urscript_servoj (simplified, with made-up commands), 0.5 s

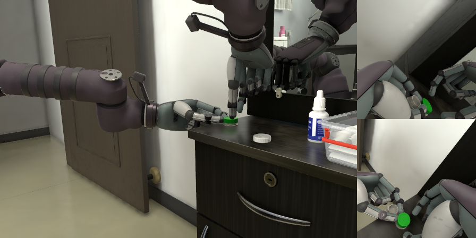R joints 29 31 26 70 -16 43 -14, 713 -412 660, 2 14 -99, 99 11 4, 19, tips 15 17 139, 15 67 140, 7 35 80, -9 32 70, -22 31 63. L joints -8 82 55 58 -8 -4 21, 721 -373 635, -8 -99 -12, -100 8 0, 0, tips 15 -32 138, 14 -54 139, 7 -38 65, -9 -37 57, -23 -36 52. Torso joints 111. Camera 92 -680 789, 81 54 -21, 55 -84 -4
right: servoj([0.5104, 0.5405, 0.4469, 1.2240, -0.2844, 0.7509, -0.2463])
right: rq_move(213)
right: set_thumb([0.015, 0.017, 0.139])
right: set_index([0.015, 0.067, 0.140])
right: set_middle([0.007, 0.035, 0.080])
right: set_ring([-0.009, 0.032, 0.070])
right: set_little([-0.022, 0.031, 0.063])
left: servoj([-0.1466, 1.4300, 0.9551, 1.0093, -0.1351, -0.0638, 0.3635])
left: rq_move(255)
left: set_thumb([0.015, -0.032, 0.138])
left: set_index([0.014, -0.054, 0.139])
left: set_middle([0.007, -0.038, 0.065])
left: set_ring([-0.009, -0.037, 0.057])
left: set_little([-0.023, -0.036, 0.052])
set_torso([0.111])

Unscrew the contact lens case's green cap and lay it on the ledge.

right: servoj([0.3683, 0.4936, 0.2883, 1.3381, -0.3884, 0.6201, 0.0402])
right: set_ring([-0.009, 0.032, 0.071])
left: servoj([-0.1466, 1.4274, 0.9527, 1.0110, -0.1328, -0.0641, 0.3646])
left: set_thumb([0.015, -0.045, 0.134])
left: set_index([0.017, -0.038, 0.132])
